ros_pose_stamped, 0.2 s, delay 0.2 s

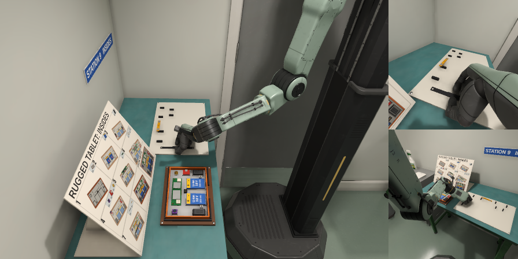R 558 46 1, 45 -1 -89, -2 -100 0, 7, tips 22 38 129, 24 75 131, 8 52 90, -14 48 80. Camera 526 906 761, -4 -79 -61, -100 3 3
pose: {position: {x: 0.5578, y: 0.0464, z: 0.0006}, orientation: {x: 0.973, y: -0.008, z: 0.230, w: 0.003}}
gripper: {position: 0.0069}
thumb: {thumb_x: 0.0221, thumb_y: 0.0376, thumb_z: 0.1290}
index: {index_x: 0.0240, index_y: 0.0751, index_z: 0.1305}
middle: {middle_x: 0.0082, middle_y: 0.0521, middle_z: 0.0897}
ring: {ring_x: -0.0135, ring_y: 0.0484, ring_z: 0.0798}

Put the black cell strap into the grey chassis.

pose: {position: {x: 0.5578, y: 0.0464, z: 0.0008}, orientation: {x: 0.973, y: -0.008, z: 0.230, w: 0.003}}
gripper: {position: 0.0000}
thumb: {thumb_x: 0.0221, thumb_y: 0.0426, thumb_z: 0.1290}
index: {index_x: 0.0240, index_y: 0.0681, index_z: 0.1306}
middle: {middle_x: 0.0082, middle_y: 0.0521, middle_z: 0.0898}
ring: {ring_x: -0.0135, ring_y: 0.0484, ring_z: 0.0799}
